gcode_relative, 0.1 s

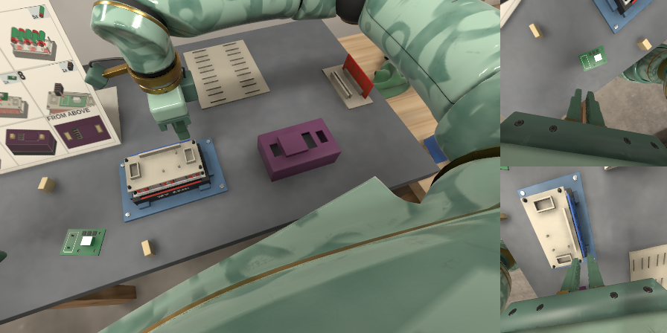R 422 -51 100, 1 -1 -100, 98 -18 1, 15. L 333 260 122, -1 0 -100, -90 -44 1, 10. Base. Head -29 62. Camera 117 -30 472, 41 -23 -88, -48 -88 0

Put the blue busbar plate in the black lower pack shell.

T1 G91 G1 X0.4 Y-18.1 Z5.9 A0.0 B-0.1 C-3.8 S14.7
T2 G91 G1 X0.0 Y11.0 Z-0.2 A0.3 B-0.2 C2.1 S10.0
